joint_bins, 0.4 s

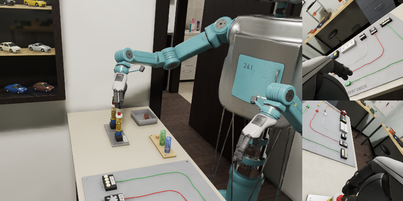R joints 40 44 -18 76 69 -72 -37, 549 -373 183, 0 1 -100, 78 62 0, 3, tips 15 36 124, 25 52 126, 7 56 125. L joints 6 6 -18 132 -6 -96 17, 402 163 173, 0 0 -100, -100 0 0, 96, tips 15 12 123, 21 -106 124, 4 -106 125. Torso joints 367. Base. Camera 1147 507 645, -61 -69 -38, -76 64 6

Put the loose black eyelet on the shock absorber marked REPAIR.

131 125 125 121 127 129 122 0 128 128 128 128 128 128 128 128 128 128 128 128 128 128 128 128 255 128 128 128 128 128 128 128 128 128 128 128 128 128
